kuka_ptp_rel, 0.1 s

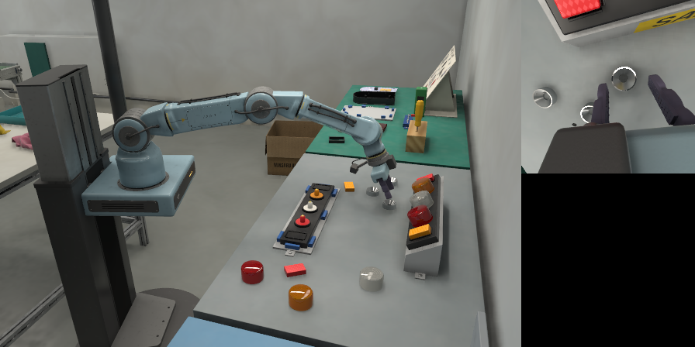R joints -2 75 -3 38 -19 51 7, 854 -8 59, 41 -11 -91, -26 -97 0, 52. Torso joints 538. Base. Camera 595 -1314 719, -10 90 -42, 100 9 -4

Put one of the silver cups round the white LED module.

PTP_REL {A1 0.04, A2 0.59, A3 0.01, A4 -0.35, A5 0.06, A6 -0.28, A7 0.10}
